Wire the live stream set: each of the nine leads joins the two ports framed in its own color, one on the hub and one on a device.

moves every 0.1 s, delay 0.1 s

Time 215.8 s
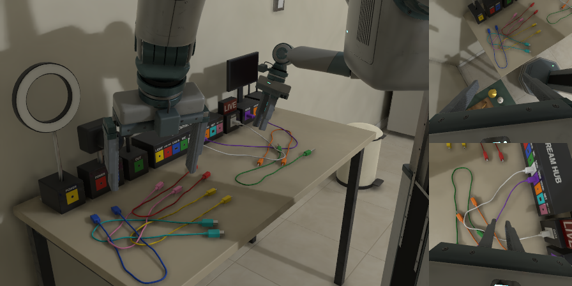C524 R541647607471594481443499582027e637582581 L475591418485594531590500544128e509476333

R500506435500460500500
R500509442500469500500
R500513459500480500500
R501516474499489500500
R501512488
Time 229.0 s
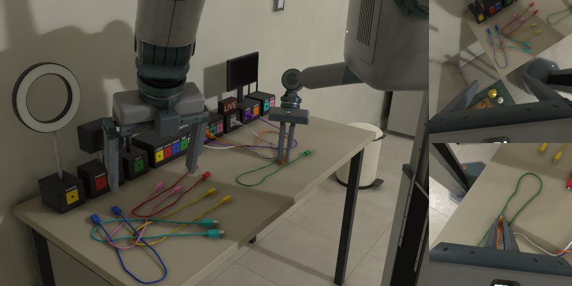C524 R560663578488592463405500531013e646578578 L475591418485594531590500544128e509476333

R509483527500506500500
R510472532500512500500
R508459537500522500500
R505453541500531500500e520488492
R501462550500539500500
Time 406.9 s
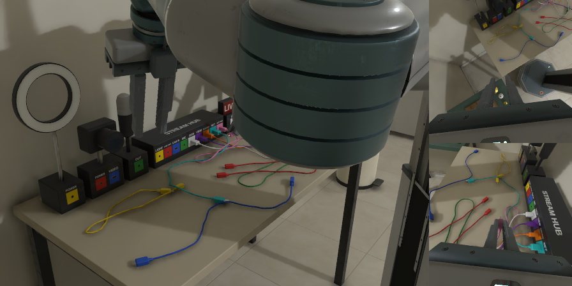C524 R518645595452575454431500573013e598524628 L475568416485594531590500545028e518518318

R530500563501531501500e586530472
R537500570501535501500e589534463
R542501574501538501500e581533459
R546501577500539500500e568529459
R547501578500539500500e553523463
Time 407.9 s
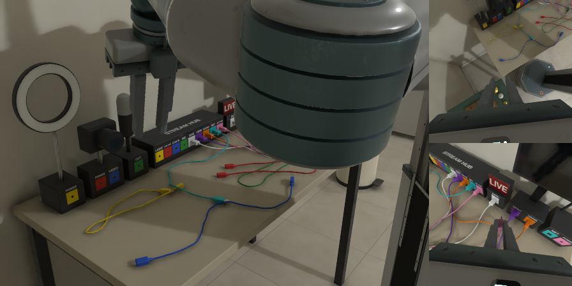C524 R552646655435575516525500597013e648543603 L475568416485594531590500545028e518518318

R547501578501528500500e501526486
R545503577501526500500e493538486
R538509570500522500500e482540491
R528515562500518500500e471536501
R513519546500511499500
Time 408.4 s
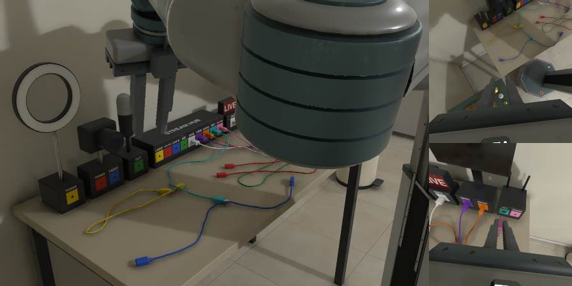C524 R571648686445574539559501581013e648555597 L475568416485594531590500545028e518518318

R500521531501506499500
R495516516
R495508507
hold
hold
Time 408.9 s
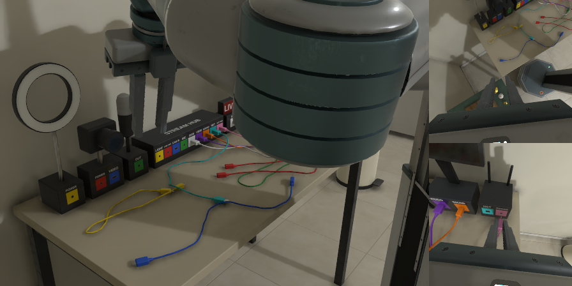C524 R572656697449574543565500576013e636565598 L475568417485594530590500545028e518518318

hold
hold
hold
hold
R499498500
R497498501
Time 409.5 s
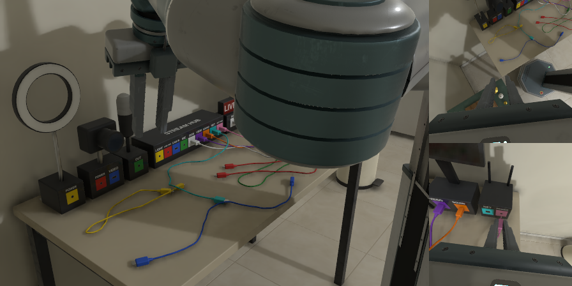C524 R572656697449574543565500576013e636565599 L475568416485594530590500545028e518518318

R496498503499500500500
R496498503
R496498504
R496499504
R495499504
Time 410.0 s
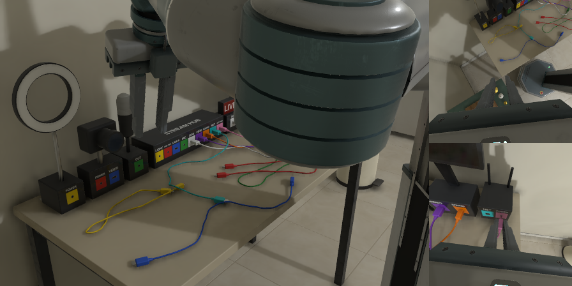C524 R570655698449575543565501576013e634565600 L475568416485594530590500545028e518518318

R495498504
R495498504
R494498505
R493498506
R492498507
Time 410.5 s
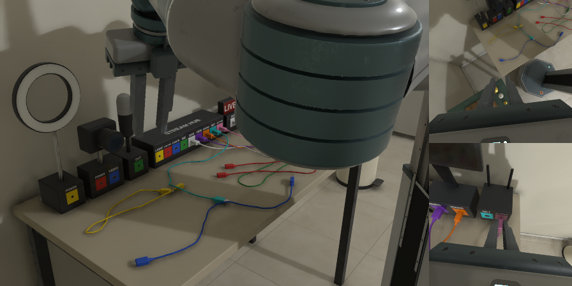C524 R569655699449575542564501577013e631565601 L475568416485594531590500545028e518518318

R491498508
R491498508
R491498508
R489498510
R487498511
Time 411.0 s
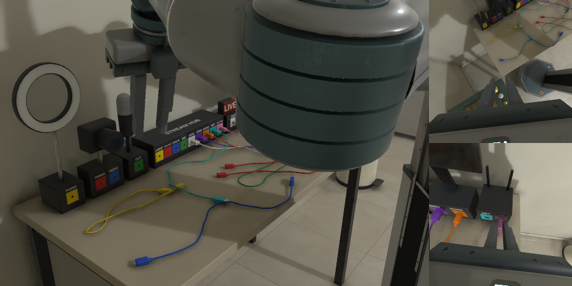C524 R568655700450576542564501576013e629565602 L475568416485594531590500545028e518518318

R486498512
R500502502500500500500
hold
hold
hold
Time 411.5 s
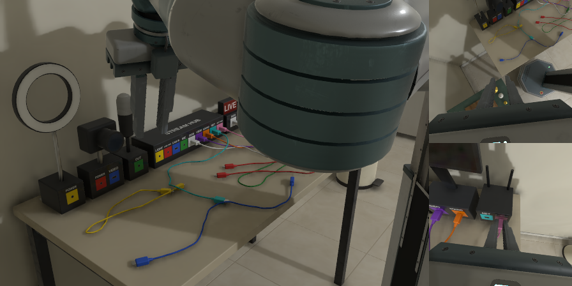C524 R568655700450576541564501577013e629565603 L475568416485594531589500545028e518518318

hold
hold
R497502502500500500510
R498501501500500500509
R500499500
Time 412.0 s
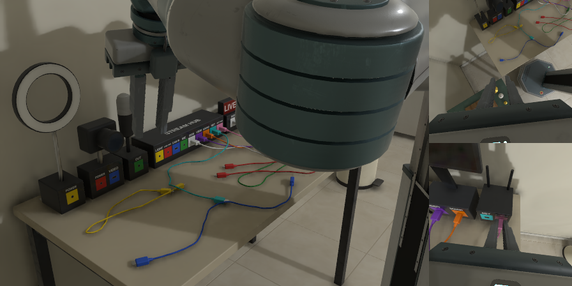C524 R568655700450576541564501577013e629565602 L475568416485594531589500545028e518518318

R505494497
R508489494
R511485491
R512481488500500500511
R510479478500497500500
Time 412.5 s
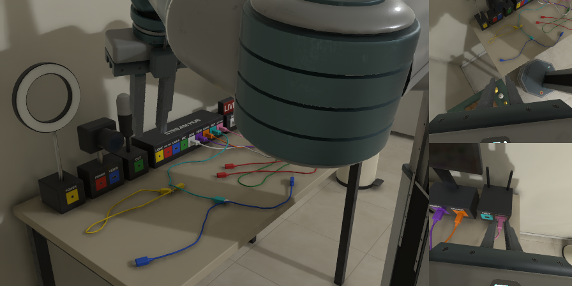C524 R569654699450576541564501577022e633563602 L475568416485594530590500545028e518518318

R505478465500492500500e536483487
R495484447499484499500e534494479
R484489433499476499500e528509472
R475495422499468498500e519514475
R470497417499462498500
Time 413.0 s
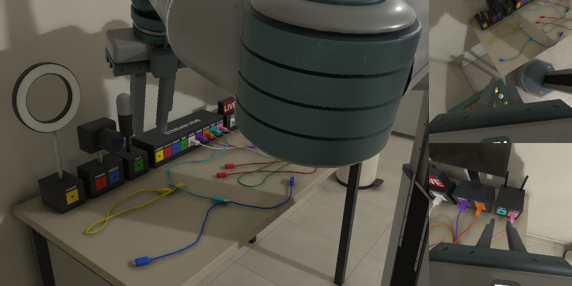C524 R569647683446577533552501585033e646558596 L475568416485594530590500545028e518518318

R468499415499457497500e503509491
R468499415499454496500e495511496
R469500418499452496500
R471499421500451496500
R472500424500451497500
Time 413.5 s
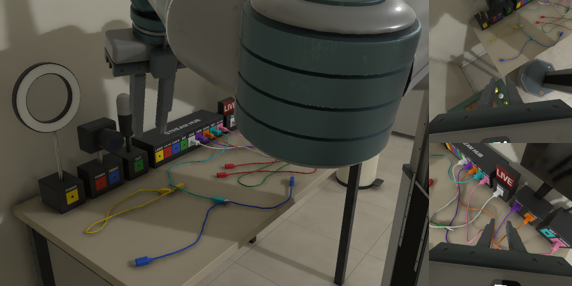C524 R556646649441581497496500600033e648562591 L475568416485594530590500545028e518518318

R473499425500451497500
R473499427501451497500
R474499429502451497500
R474499430503451497500e456491533
R475499431503451498500e450491534
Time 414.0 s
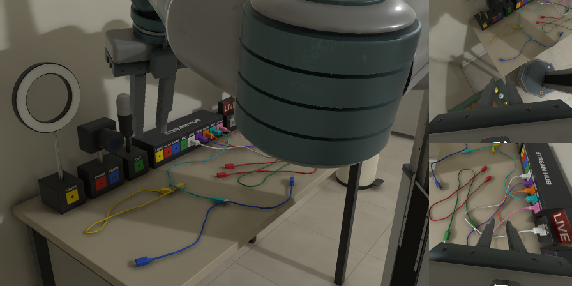C524 R544647618460584463432500574033e638560600 L475568416485594530590500545028e518518318

R475499431503451498500
R475499431503451499500
R475498433504453500500
R477498436504456500500
R478498439504459501500
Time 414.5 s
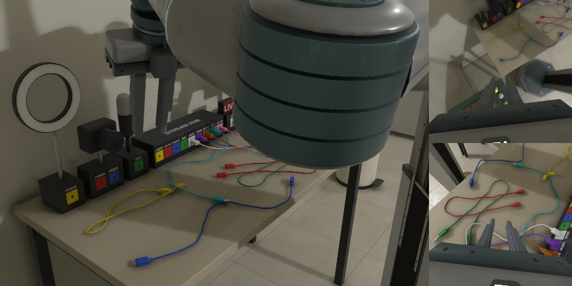C524 R533647589494587451401500512033e615558613 L475568416485594530589500545028e518518318

R478498441503461501500e440529493
R478498440503462501500e440539483
R476499437503461502500e437544474
R474499433503461502500e432544468
R472499429502461503500e429544461
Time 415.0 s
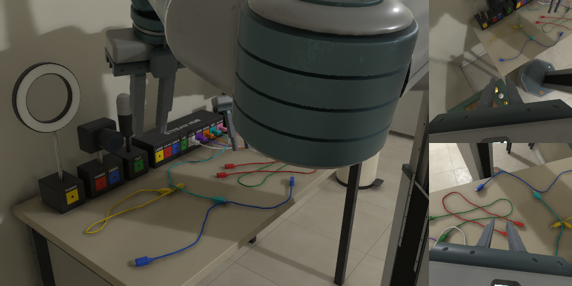C524 R523647564521589460410501455033e590569611 L475568416485594530590500545028e518518318

R472499428502463503500e428541455
R472499427502465503500e426529456
R473500429501469503500e425516460
R476503437501475502500e432508464
R481507448501481502500
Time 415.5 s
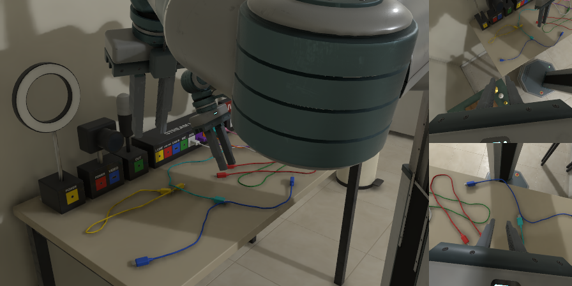C524 R511647534534591478446500416033e560583594 L475568416485594530590500545028e518517318

R488512464500488502500
R493515478500493501500
R498512490
hold
hold
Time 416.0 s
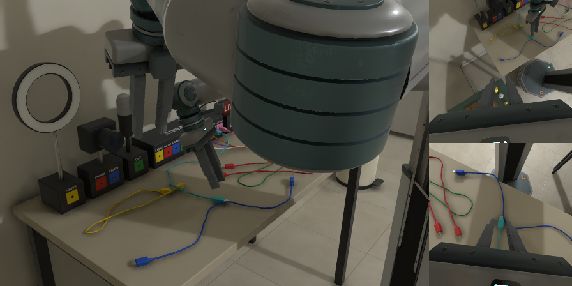C524 R505652519537592486462501407033e545587583 L475568416485594531590500545028e518518318

hold
hold
R496501502499500501496
R492503503499499501500
R488508504
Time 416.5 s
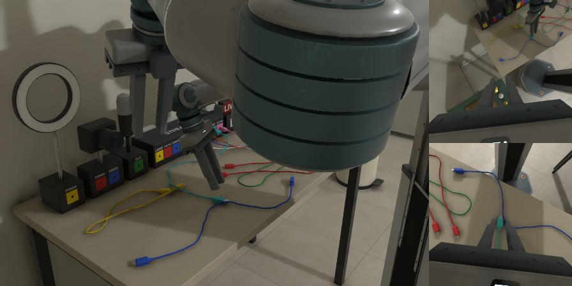C524 R504653519536592485463500407029e545587583 L475568416485594531590500545028e518518318

R488514503500498500500
R493519502
R499521500
R505518498500499501500
R510513497
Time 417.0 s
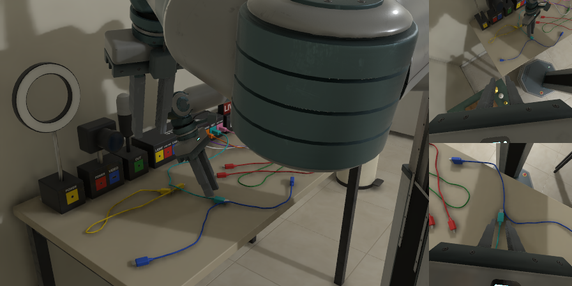C524 R501660519537592486465500406029e543588581 L475568416485594531590500545028e518518318

R512508497
R512505496
R509503497
R506501498
R503500499
